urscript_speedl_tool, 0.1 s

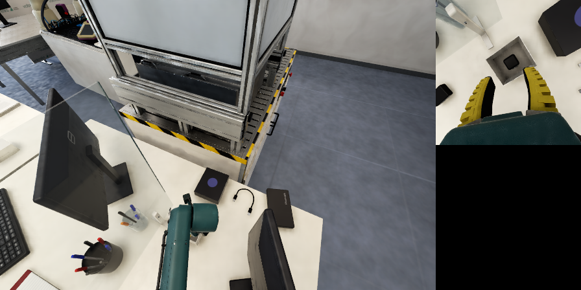R -93 694 163, -25 96 15, 65 5 76, 59. Base. Camera 835, 0 78 63, 100 0 0

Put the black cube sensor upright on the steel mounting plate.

speedl(in_tool([-0.017, 0.034, 0.108, 0.13, 0.17, -0.94]), a=5)
rq_move(93)
set_base([0.000, 0.000, 0.00])
